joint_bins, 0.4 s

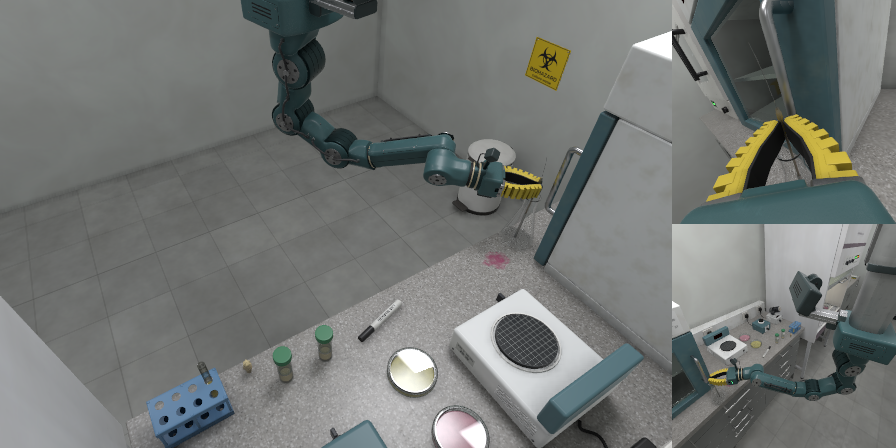R joints -23 -12 61 63 23 -28 -21, 583 234 1084, 83 55 -7, 55 -83 0, 0. Torso joints 315. Base. Camera 853 -634 1739, -54 47 -70, 67 74 -2

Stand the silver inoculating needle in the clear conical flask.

128 127 128 129 128 129 127 0 128 128 128 128
